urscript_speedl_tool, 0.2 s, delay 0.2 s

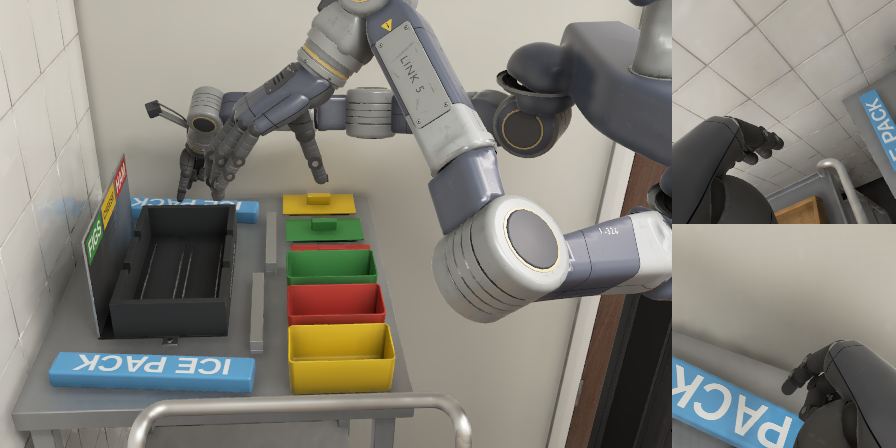R -298 690 1368, -30 95 -12, 4 14 99, 38, tips 15 10 125, 15 83 126, 7 43 74, -10 40 66, -22 39 59. L -68 365 755, 0 100 0, 98 0 20, 96, tips 15 12 123, 21 -106 124, 4 -106 125, -13 -107 122, -28 -104 102. Base. Camera 754, 1 49 87, 100 -2 0

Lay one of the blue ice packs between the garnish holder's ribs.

speedl(in_tool([0.000, 0.000, 0.000, 0.00, 0.00, 0.00]), a=5) # right
rq_move(153) # right
set_thumb([0.000, 0.000, 0.000]) # right
set_index([0.000, 0.000, 0.000]) # right
set_middle([0.000, 0.000, 0.000]) # right
set_ring([0.000, 0.000, 0.000]) # right
set_little([0.000, 0.000, 0.000]) # right
speedl(in_tool([0.000, 0.000, 0.000, 0.00, 0.00, 0.00]), a=5) # left
rq_move(0) # left
set_thumb([0.000, 0.000, 0.000]) # left
set_index([0.000, 0.000, 0.000]) # left
set_middle([0.000, 0.000, 0.000]) # left
set_ring([0.000, 0.000, 0.000]) # left
set_little([0.000, 0.000, 0.000]) # left
set_base([0.000, 0.000, 0.00])
